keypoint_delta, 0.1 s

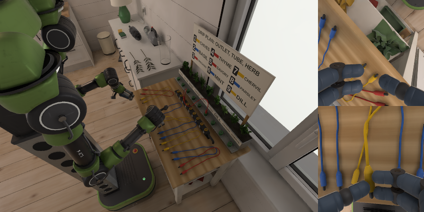R -71 775 529, 14 96 22, 45 14 -88, 3, tips 0 -10 127, 12 10 131, -12 10 131. L -269 765 718, 49 87 -3, -76 44 48, 18, tips 0 18 129, 12 -17 131, -12 -17 131. Base. Camera 1608, -7 77 64, 100 9 0

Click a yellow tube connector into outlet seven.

R517534525461510448455505454t500514490i500487491m500485490 L500500500497502503504498498t500500500i500500500m500499500 B500500500
